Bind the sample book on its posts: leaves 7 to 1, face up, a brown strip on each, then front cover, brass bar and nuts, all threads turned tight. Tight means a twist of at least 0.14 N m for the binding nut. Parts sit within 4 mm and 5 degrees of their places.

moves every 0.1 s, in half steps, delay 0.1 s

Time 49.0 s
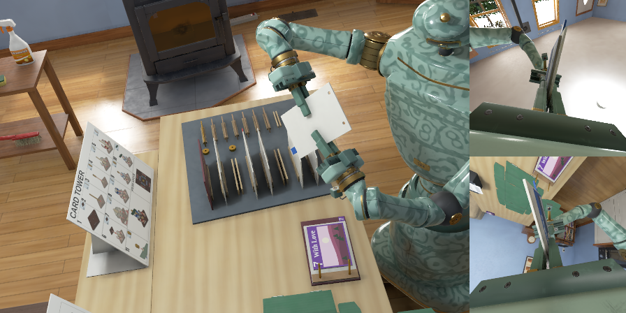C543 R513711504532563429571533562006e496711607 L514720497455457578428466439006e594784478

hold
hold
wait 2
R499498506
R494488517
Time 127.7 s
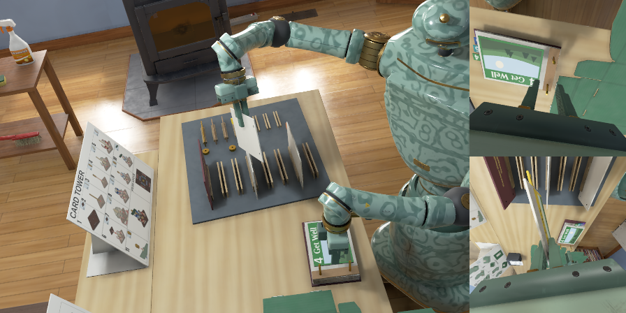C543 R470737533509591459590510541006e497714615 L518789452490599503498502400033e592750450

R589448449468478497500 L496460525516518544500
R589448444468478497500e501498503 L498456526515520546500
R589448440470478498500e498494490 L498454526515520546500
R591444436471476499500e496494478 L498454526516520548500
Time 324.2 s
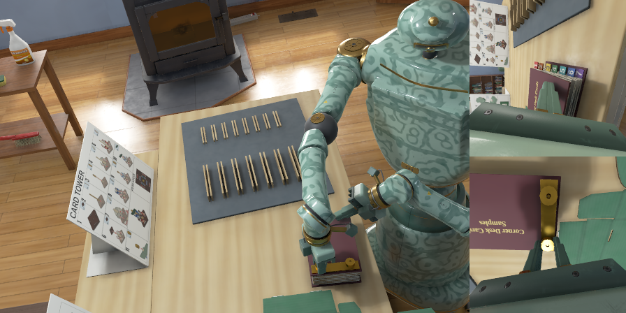C543 R509797450499600500524500403023e519740521 L524799492421561513560580490000e630796464

hold
R503502499498530499500
R504500500498554499500
R503500499500540500500
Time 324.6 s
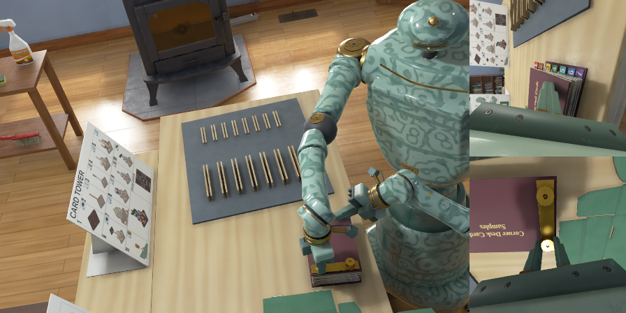C543 R509797450500600500515500401023e519740522 L524799492421561513560580490000e630796464

R501500498500516500500
hold
hold
R501496498500502500536 L504502500
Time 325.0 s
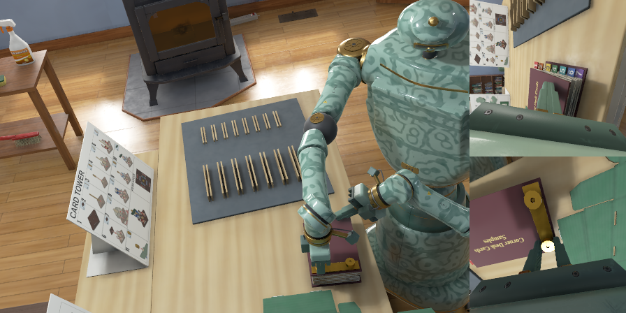C543 R509797450500600500498500400024e519740522 L524799492421561513560580490000e630796464

R501488498 L508494497
R500464500 L515478497
R501442503 L521462497498500499540
R497426510 L525456499498500499540
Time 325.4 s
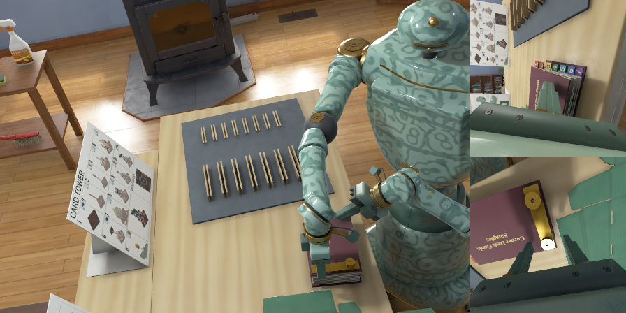C543 R510793449500600500497500400060e519738521 L526796491422561513560579490000e630795463

R494420520 L526454498500500500540
R488422532e450456533 L524456497501500498522
R485430542500500500500 L520462497
R487448538 L514472498500500500500
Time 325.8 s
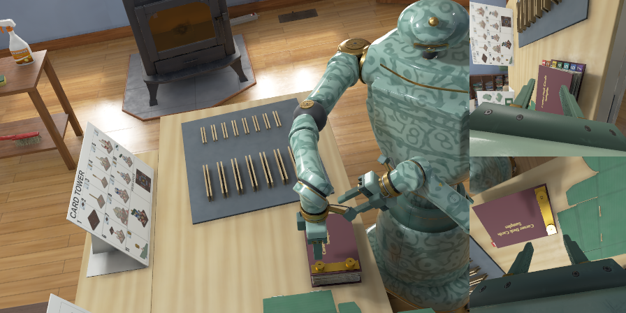C543 R508776453499600500497500400060e511729526 L531786491422561513561579490050e629791458

R490468529 L509484500
R496484516 L504492500
hold
hold
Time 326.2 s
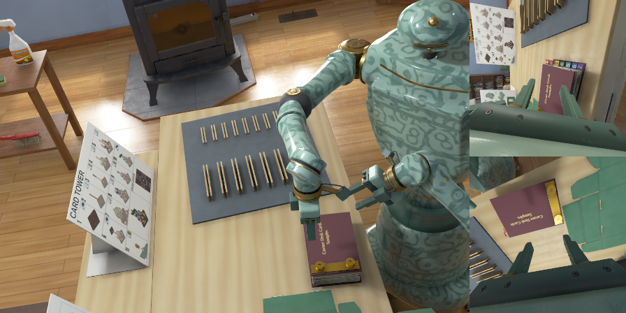C543 R506767459499600500497500400060e504724531 L533781490422561512561579490050e629789456

hold
hold
hold
R500502500
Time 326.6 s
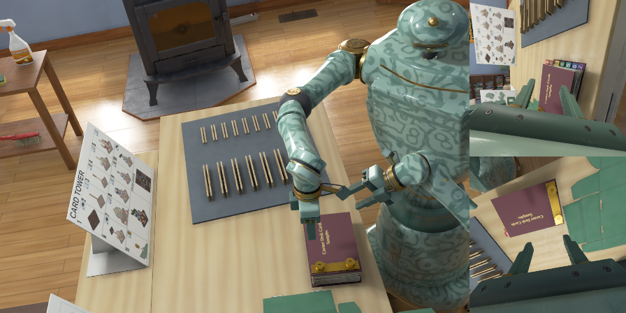C543 R506767459499600500497500400060e504724531 L533781490422561513561579490050e629789456

hold
hold
L502502501
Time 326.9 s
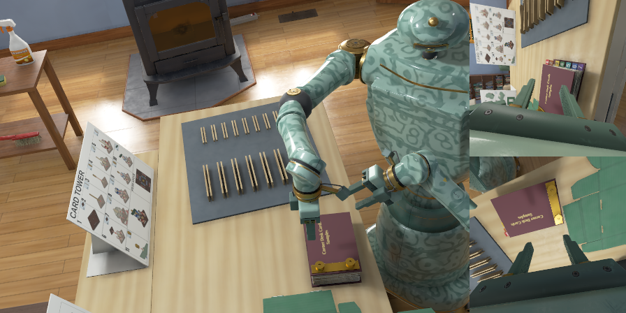C543 R506767459499600500497500400060e504724531 L533781490422561513561579490050e629789456

done
